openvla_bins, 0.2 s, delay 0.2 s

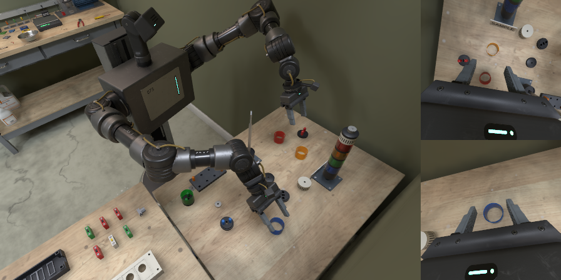R 230 272 809, 52 85 10, -76 52 -39, 66. L 356 -91 970, 32 83 46, -77 51 -39, 62. Base. Camera 862, -8 -67 -73

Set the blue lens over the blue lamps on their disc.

129 137 138 128 128 128 153 128 128 128 128 128 128 144 128 128 128
